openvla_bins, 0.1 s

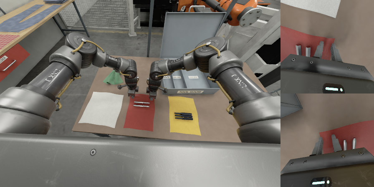R 89 29 760, 0 52 85, -8 85 -52, 29. L -58 15 769, -1 53 85, 8 -85 52, 25. Base. Head 2 58. Camera 1493, 0 -53 -85

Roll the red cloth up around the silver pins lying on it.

128 129 128 128 128 128 50 128 129 127 128 128 128 50 128 128 128 128 128
